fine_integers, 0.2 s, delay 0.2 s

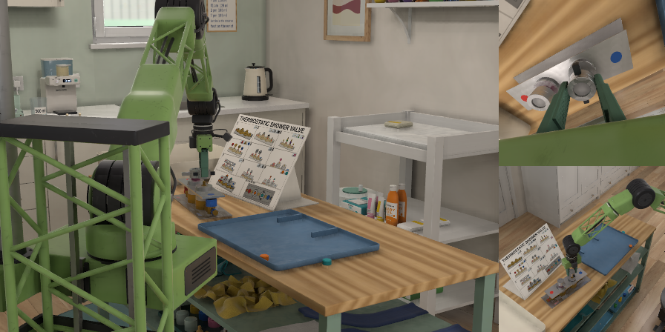R 1001 266 116, 0 0 -100, -86 -51 0, 41. Base. Camera -1147 -697 628, 92 34 -20, 35 -94 0
100066,26613,11626,-27257,15616,-80,4138,0,0,0

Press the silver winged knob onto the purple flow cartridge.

99987,26585,10561,-27596,15017,-73,3161,5,8,2
